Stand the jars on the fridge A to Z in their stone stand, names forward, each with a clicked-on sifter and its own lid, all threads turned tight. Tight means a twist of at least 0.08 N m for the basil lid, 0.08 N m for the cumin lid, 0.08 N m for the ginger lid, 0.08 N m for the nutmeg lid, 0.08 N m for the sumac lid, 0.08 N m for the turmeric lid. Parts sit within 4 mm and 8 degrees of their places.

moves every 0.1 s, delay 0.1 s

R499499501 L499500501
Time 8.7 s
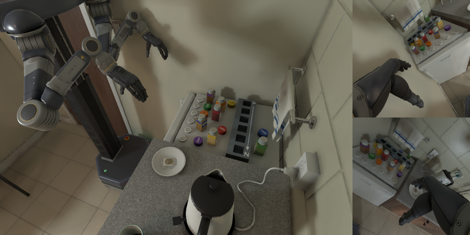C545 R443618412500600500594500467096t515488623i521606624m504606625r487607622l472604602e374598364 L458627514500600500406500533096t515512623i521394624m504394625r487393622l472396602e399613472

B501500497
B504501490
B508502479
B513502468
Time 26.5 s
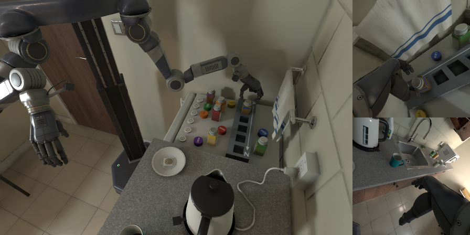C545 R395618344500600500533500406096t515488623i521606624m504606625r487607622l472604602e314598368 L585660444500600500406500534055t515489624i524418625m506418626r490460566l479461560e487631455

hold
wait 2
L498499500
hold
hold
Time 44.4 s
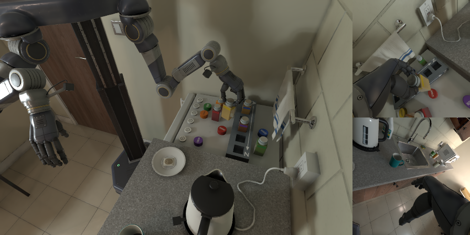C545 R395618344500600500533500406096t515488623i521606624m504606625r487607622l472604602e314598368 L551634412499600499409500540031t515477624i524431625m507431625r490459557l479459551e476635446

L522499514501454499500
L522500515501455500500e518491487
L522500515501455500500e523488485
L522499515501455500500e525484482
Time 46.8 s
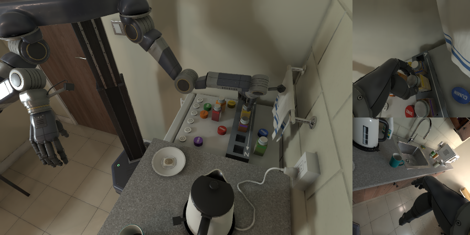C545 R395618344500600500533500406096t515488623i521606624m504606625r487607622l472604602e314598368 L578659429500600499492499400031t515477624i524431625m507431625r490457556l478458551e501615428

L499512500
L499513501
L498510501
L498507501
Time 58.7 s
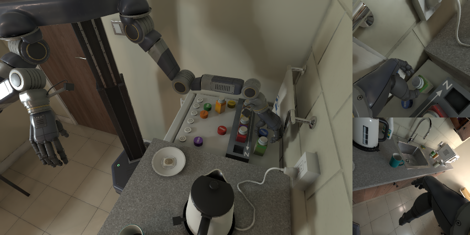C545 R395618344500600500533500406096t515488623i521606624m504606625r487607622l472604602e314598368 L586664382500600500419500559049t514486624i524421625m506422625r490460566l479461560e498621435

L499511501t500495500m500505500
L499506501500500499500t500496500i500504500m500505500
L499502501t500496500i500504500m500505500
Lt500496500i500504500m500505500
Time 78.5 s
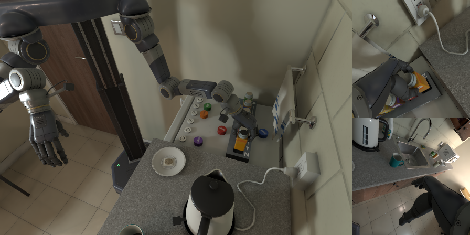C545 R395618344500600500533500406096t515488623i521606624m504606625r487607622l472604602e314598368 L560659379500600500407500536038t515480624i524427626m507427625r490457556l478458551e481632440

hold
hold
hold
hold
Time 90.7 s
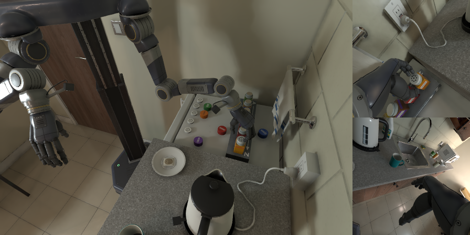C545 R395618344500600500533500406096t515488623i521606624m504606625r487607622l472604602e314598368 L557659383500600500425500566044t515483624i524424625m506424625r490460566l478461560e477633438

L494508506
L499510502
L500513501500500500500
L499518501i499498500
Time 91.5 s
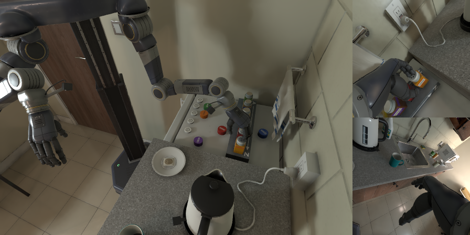C545 R394618344500600500533500406096t515488623i521606624m504606625r487607622l472604602e314598368 L555661384504600496425506565041t515483624i524427624m506427624r490460566l478461560e472635441

Lm501494503
Li500493502
L498515503i500492502m501493503
L498502503i500491502
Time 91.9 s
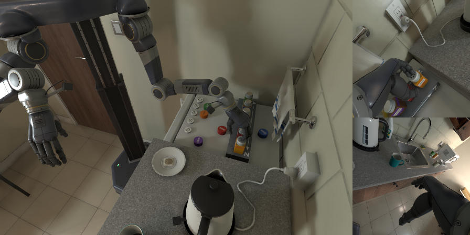C545 R394618344500600500533500406096t515488623i521606624m504606625r487607622l472604602e314598368 L555661384504600496425506565041t515483624i524426625m506426624r490460566l478461560e472635441

L498494505504498504500t500506500i499486501m502487502
L496489510502495503500i499488500m501488501
L489492524501490501500i500498499m500493500
L480502542500483500500i501504499m499503499
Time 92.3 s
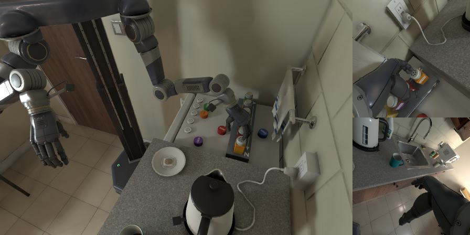C545 R396618343500600500533500406096t515488623i521606624m504606625r487607622l472604602e314598368 L554658387500600500421501561060t515488624i523412626m507412627r490460566l478461560e472635441

L474511553500478500500i501505500m499506499
L474515556500476501500i500503500
L475517555500476501500
L476518555501476500500
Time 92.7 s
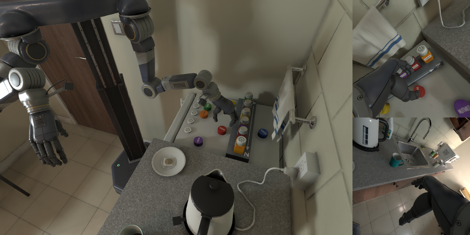C545 R395618344500600500533500406096t515488623i521606624m504606625r487607622l472604602e314598368 L543663410500600499405500533056t515489624i524418625m506418626r490460566l478461560e457639452

L476518555501476500500
L475517556500476500500
L476517555500476500500
L478516550500478500500
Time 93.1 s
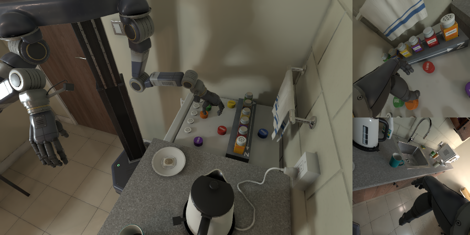C545 R395618344500600500533500406096t515488623i521606624m504606625r487607622l472604602e314598368 L533671434501600500400501497056t515489624i524418625m506418626r490460566l478461560e439637465

L483515539500483501500
L489514525500489501500
L494512513501495500500e491497499
L498508505501498500500
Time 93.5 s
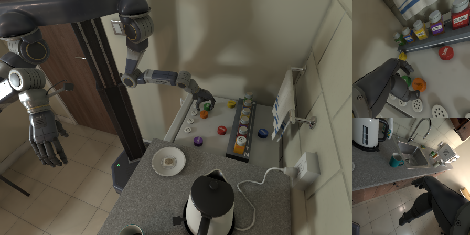C545 R395618344500600500533500406096t515488623i521606624m504606625r487607622l472604602e314598368 L526677448500600500403500475056t515489624i524418625m506418626r490460566l478461560e428633470

hold
L500501501
hold
hold
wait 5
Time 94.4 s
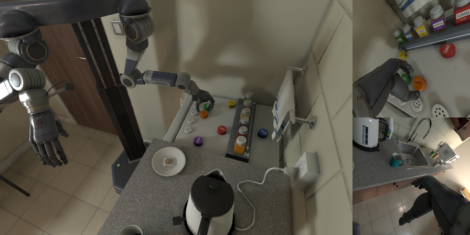C545 R395618344500600500533500406096t515488623i521606624m504606625r487607622l472604602e314598368 L526678449500600500404500474056t515489624i524418625m506418626r490460566l478461560e427632469

L501511501
L501521501t500496500i500504500m500505500
L500521500t500495500i500505500
L500516500i500505500m500505500
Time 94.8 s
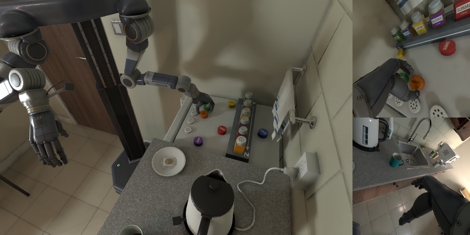C545 R395618344500600500533500406096t515488623i521606624m504606625r487607622l472604602e314598368 L526684449500600500404500474051t515487624i524420625m506420626r490460566l478461560e427633469

L500510501t500496500i500505500m500506500
Lt500496500i500505500m500506500
Lt500496500i500505500m500506500
Lt500501500i500505500m500500499
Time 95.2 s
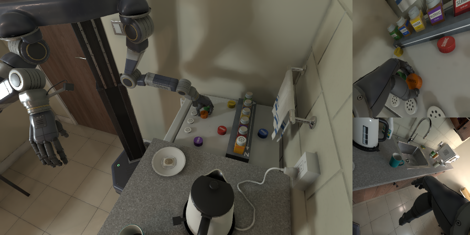C545 R395618344500600500533500406096t515488623i521606624m504606625r487607622l472604602e314598368 L526688449500600500404500474042t515484624i524426626m506427626r490460566l478461560e427633469

Lt500493499i500502499m500503498r500500499
Lt501485498i499504499m500506498r500500497l501499498
L500498500t501479496i499507498m500509498
L501489498i499508499r500500497l501500497
L504478493499498500500t501481496i499510498m500511497r500500497l500500497
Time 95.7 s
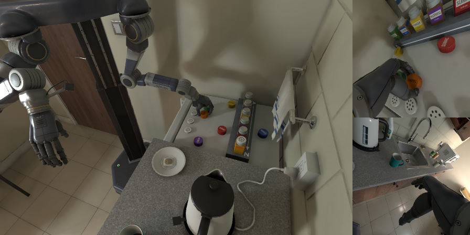C545 R395618344500600500533500406096t515488623i521606624m504606625r487607622l472604602e314598368 L526687449500600500404500474040t515482624i524427625m506427625r490460564l479460558e427633469

L511470478499495500500r500500497
L519468463500492500500r500500497l500500498
L524470454500490501500r500500497l501499498
L525474451500489501500
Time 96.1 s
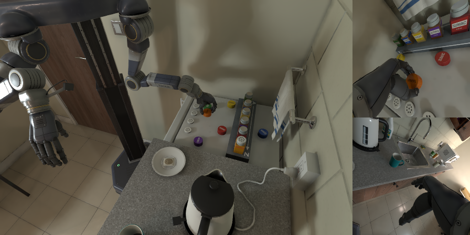C545 R395618344500600500533500406096t515488623i521606624m504606625r487607622l472604602e314598368 L531676439501600500406501467039t515482624i524427625m506427625r490460560l479460555e435636466

L526476449500490500500r500499498l500499498
L525476449500490500500
L525476450500489500500
L525477449500489500500r499499499l500499499
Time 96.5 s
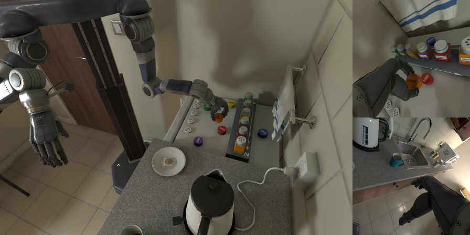C545 R395618344500600500533500406096t515488623i521606624m504606625r487607622l472604602e314598368 L542665417500600500412500452039t515482624i524427625m506427625r490460558l479459552e460639451

L526478448500489500500
L526479449499489500500
L524483452499490500500r500499499l500500499
L521489458499491500500
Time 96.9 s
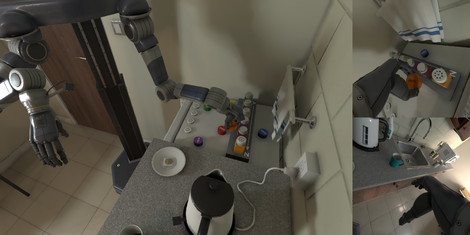C545 R395618344500600500533500406096t515488623i521606624m504606625r487607622l472604602e314598368 L553656394500600500421500438039t515482624i524427625m506427625r490459557l478458552e480630431

L514499471500494500500
L507507485500497500500
L503508495
L501504499
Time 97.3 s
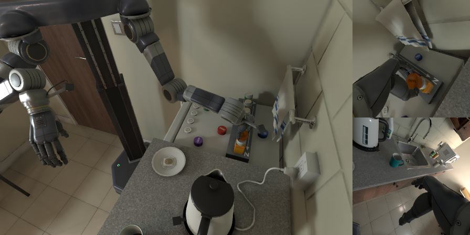C545 R395618343500600500533500406096t515488623i521606624m504606625r487607622l472604602e314598368 L560655380500600501428500431039t515482624i524427625m506427625r490458556l478458551e488620419

L499501501
hold
hold
hold
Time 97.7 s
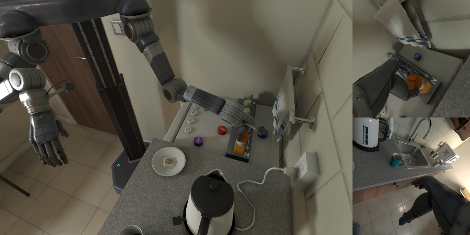C545 R395618344500600500533500406096t515488623i521606624m504606625r487607622l472604602e314598368 L560656380500600500428500431039t515482624i524427625m506427625r490458556l478458551e488620419

hold
hold
L499499502
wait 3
L502500503495499505500
L504501505490499509500
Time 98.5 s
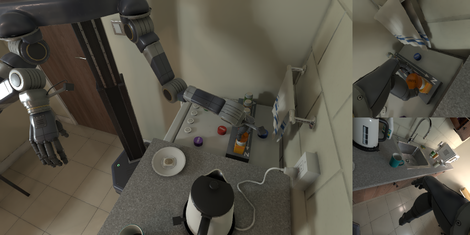C545 R395618344500600500533500406096t515488623i521606624m504606625r487607622l472604602e314598368 L560656380499600499428499431039t515482624i524427625m506427625r490458556l478458551e488620419

L504501505491500508500
L501502503495500505500
L499502500498500502500
L497503498
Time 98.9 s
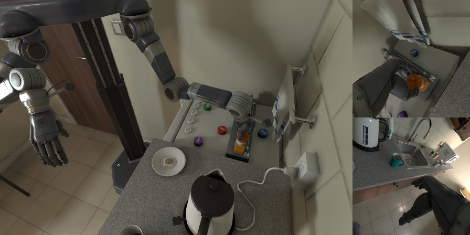C545 R395618344500600500533500406096t515488623i521606624m504606625r487607622l472604602e314598368 L561657381488599489429484431039t515482624i524427625m506427625r490458556l478458551e490619420

L496504498502500497500
L497506499505500495500
L497507499507500493500
L497507499508500492500
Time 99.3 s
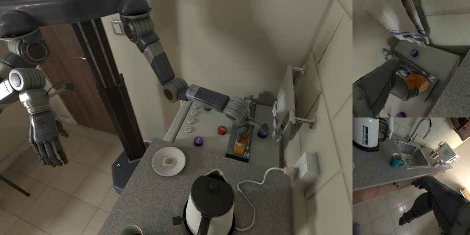C545 R395618344500600500533500406096t515488623i521606624m504606625r487607622l472604602e314598368 L560660380493600493429491430039t515482624i524427625m506427625r490458556l478458551e489620419

L498507500506500494500
L499505501
hold
hold
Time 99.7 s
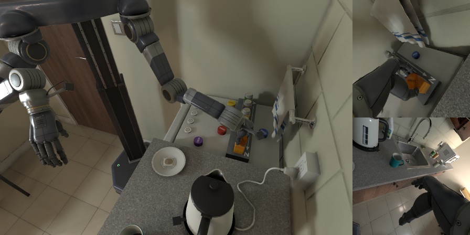C545 R395618344500600500533500406096t515488623i521606624m504606625r487607622l472604602e314598368 L560662380500600500428500430039t515482624i524427625m506427625r490458556l478458551e487621419

L500501501500524500500
L500501501500548501500
L498501502500557501500
L498501502500558500500t502481496r500499500e486520540
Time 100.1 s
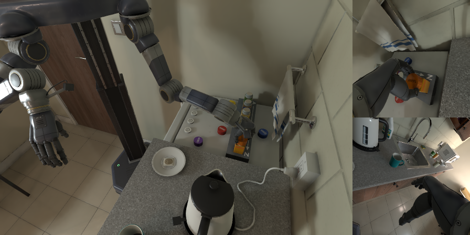C545 R395618344500600500533500406096t515488623i521606624m504606625r487607622l472604602e314598368 L560662380499600500405500468039t515482624i524427625m506427625r490458556l478458551e484626427

L499501502499555499500
L499501501499552500500
L499501501500551500500e507502519
L499501502500551500500
